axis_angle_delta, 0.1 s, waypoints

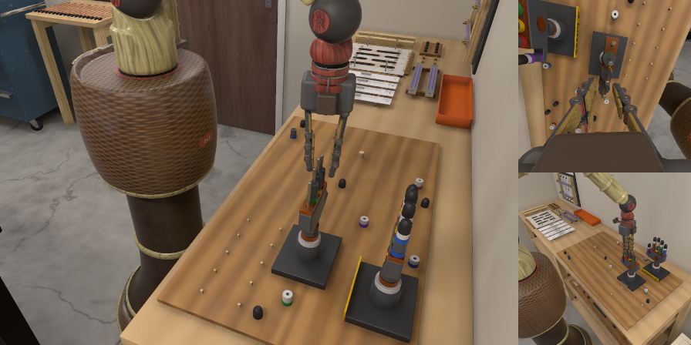R 593 -158 248, 1 0 -100, -96 -28 -1, 29. Base. Camera 783 -794 693, -37 72 -58, 89 46 0

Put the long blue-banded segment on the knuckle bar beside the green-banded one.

position: -0.7 2.8 3.1; rotation: -0.75 0.66 -0.01 0.3; gripper: 3.4
base: 0.1 0.0 0.0
